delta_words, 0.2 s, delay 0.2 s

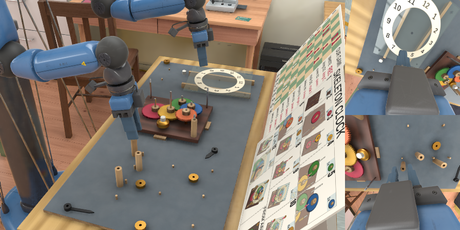R -102 592 803, 17 98 -2, -14 0 -99, 29. L 107 594 1208, 17 98 -5, 2 -6 -100, 0. Base. Camera 685, 0 56 83, 100 0 0

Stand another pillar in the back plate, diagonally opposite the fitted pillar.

R down 4 tipaway 0 L right 1 B500500500
